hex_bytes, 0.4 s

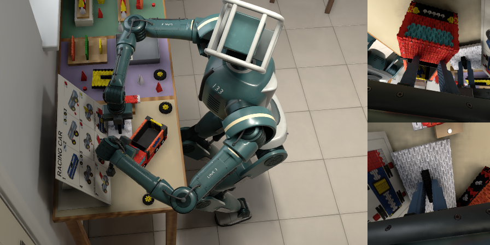R -206 1635 1008, 0 100 0, 99 0 11, 13. L -148 1568 868, 31 82 48, -85 0 53, 34. Base. Camera 1673, 3 85 53, 100 -3 0

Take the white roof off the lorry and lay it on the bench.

7FB800854800800800EA0800800800800800800B05800800800
